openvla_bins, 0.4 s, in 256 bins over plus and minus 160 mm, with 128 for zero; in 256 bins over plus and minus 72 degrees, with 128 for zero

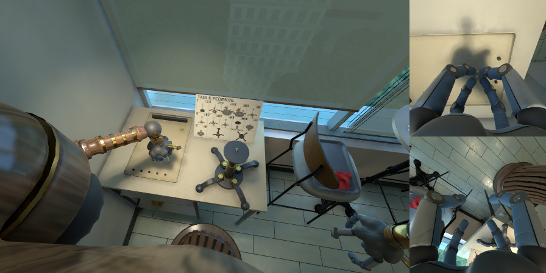R 559 396 665, 0 55 84, -95 -26 17, 80, tips 0 -50 179, 50 0 179, 0 50 179, -50 0 179. L -243 121 1043, 0 55 84, 56 69 -45, 19, tips 0 19 178, 19 -1 179, -1 -20 178, -19 1 178. Base. Camera 1902, 0 -55 -84

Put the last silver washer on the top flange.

128 128 128 128 128 128 104 128 128 128 128 128 128 128 128 128 128 128 128 188 65 107 128 128 128 5 128 128 128 129 129 128 128 128 128 128 127 128 128 128 128
